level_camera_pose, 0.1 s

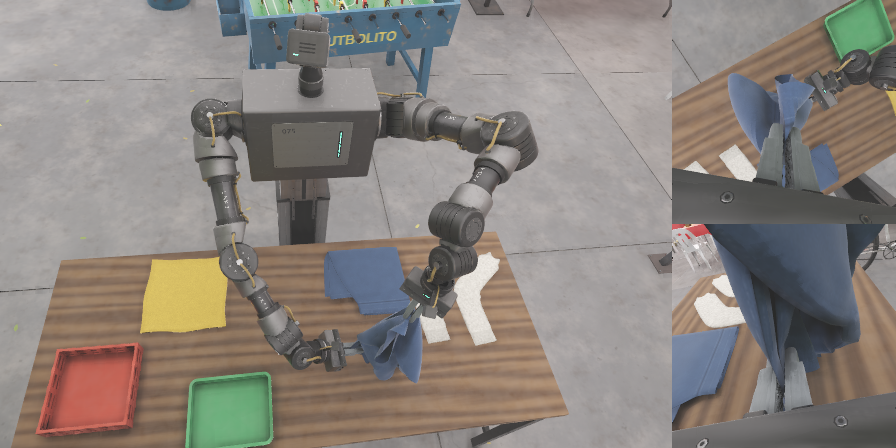R 168 1282 434, 88 41 22, 24 0 -97, 4. L 245 927 397, -22 96 -16, -82 -9 57, 5. Base. Camera 2239, 6 82 57, 100 -8 0
R542820359588541522524500403004 L561732349478596484418491557005 B500500500

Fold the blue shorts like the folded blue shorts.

R536820358586546521524500403000 L562733350482597481411492545002
